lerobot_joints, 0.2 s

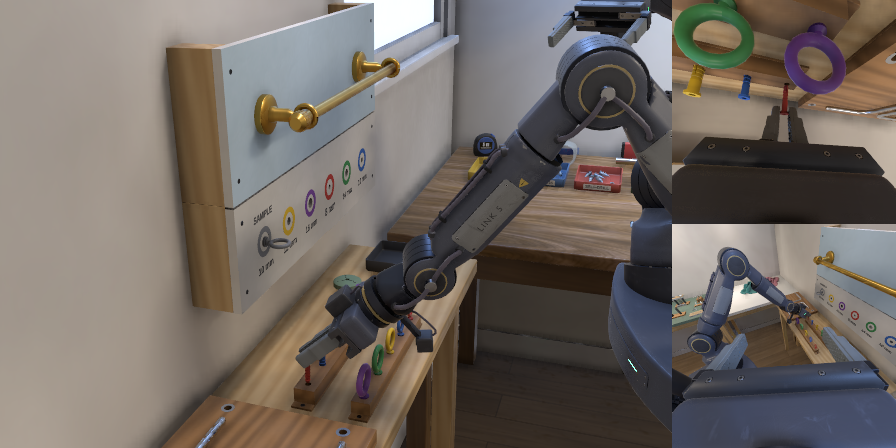R joints -21 -49 -15 113 23 73 127, 223 -210 458, 53 77 -35, 82 -58 -2, 110. L joints -22 49 -23 98 9 -12 -10, 654 142 75, 75 -7 -65, 9 100 -1, 12. Torso joints 474. Camera 519 1079 638, 9 -93 -36, -100 -9 -3
{"right_j1.pos": -20.7, "right_j2.pos": -49.0, "right_j3.pos": -14.7, "right_j4.pos": 112.6, "right_j5.pos": 22.8, "right_j6.pos": 73.3, "right_j7.pos": 127.2, "right_grip.pos": 100, "left_j1.pos": -21.8, "left_j2.pos": 48.6, "left_j3.pos": -23.3, "left_j4.pos": 98.0, "left_j5.pos": 8.8, "left_j6.pos": -11.6, "left_j7.pos": -10.1, "left_grip.pos": 11, "t1.pos": 474.2}

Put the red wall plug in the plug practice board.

{"right_j1.pos": -20.7, "right_j2.pos": -49.0, "right_j3.pos": -14.7, "right_j4.pos": 112.6, "right_j5.pos": 22.8, "right_j6.pos": 73.3, "right_j7.pos": 127.2, "right_grip.pos": 100, "left_j1.pos": -23.0, "left_j2.pos": 44.2, "left_j3.pos": -21.7, "left_j4.pos": 102.3, "left_j5.pos": 10.2, "left_j6.pos": -19.2, "left_j7.pos": -8.1, "left_grip.pos": 0, "t1.pos": 474.2}
